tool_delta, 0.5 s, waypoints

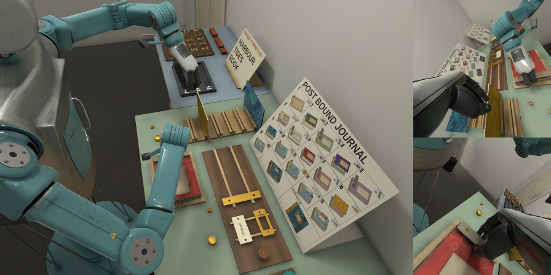R -117 733 581, 1 100 0, -25 0 97, 21, tips 15 29 125, 21 64 125, 4 64 126. L -61 574 741, 0 100 0, -75 0 66, 6, tips 15 -36 125, 21 -57 125, 4 -57 125. Base. Camera 781, 0 74 67, 100 -1 0

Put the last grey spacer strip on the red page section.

R500500501500500500509t500495500i500504500m500505500 L500500500500500500501t500500500i500500500m500500500 B500500500
